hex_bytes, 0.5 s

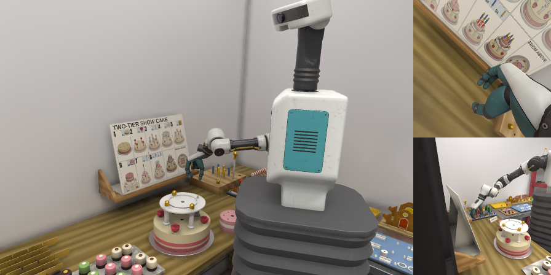R -35 537 1369, 3 100 -3, -84 4 54, 38, tips 15 20 124, 24 73 125, 6 73 125, -10 41 66, -22 39 60. Base. Camera 691, 1 25 97, 100 -4 0

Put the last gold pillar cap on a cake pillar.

33588495D7B57E7C849B6800800800800800800800800800800800800800800800800800800
